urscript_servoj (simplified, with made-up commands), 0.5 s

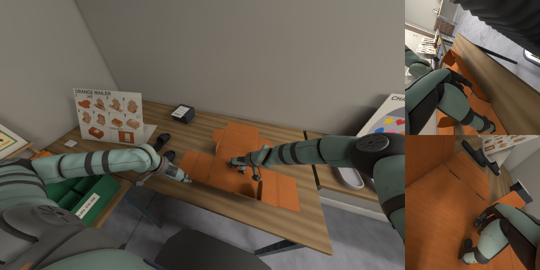R joints 94 22 -128 74 5 12 89, 483 5 818, 0 -1 -100, 25 97 -1, 16, tips 14 20 89, 14 60 89, 5 37 63. L joints 16 76 -37 134 80 -50 -27, 323 216 902, 34 5 -94, -4 100 5, 51, tips 13 4 104, 13 -82 105, 5 -36 62. Torso joints 296. Base. Camera 103 29 1427, 66 25 -71, 33 -94 -2
right: servoj([1.6390, 0.3806, -2.2424, 1.2931, 0.0907, 0.2017, 1.5530])
right: rq_move(204)
right: set_thumb([0.014, 0.020, 0.089])
right: set_index([0.014, 0.060, 0.089])
right: set_middle([0.005, 0.037, 0.063])
left: servoj([0.2719, 1.3225, -0.6503, 2.3467, 1.3943, -0.8801, -0.4746])
left: rq_move(93)
left: set_thumb([0.013, 0.004, 0.104])
left: set_index([0.013, -0.082, 0.105])
left: set_middle([0.005, -0.036, 0.062])
set_torso([0.296])
set_base([0.000, 0.000, 0.0000])

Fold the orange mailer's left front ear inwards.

right: servoj([1.6116, 0.3688, -2.2428, 1.2702, 0.0834, 0.2058, 1.5426])
right: rq_move(250)
right: set_thumb([0.015, 0.029, 0.088])
right: set_index([0.015, 0.051, 0.089])
right: set_middle([0.005, 0.037, 0.058])
left: servoj([0.2283, 1.2427, -0.7056, 2.2547, 1.3168, -0.8342, -0.5632])
left: rq_move(95)
left: set_middle([0.005, -0.036, 0.063])
set_torso([0.294])
set_base([0.000, 0.000, 0.0003])
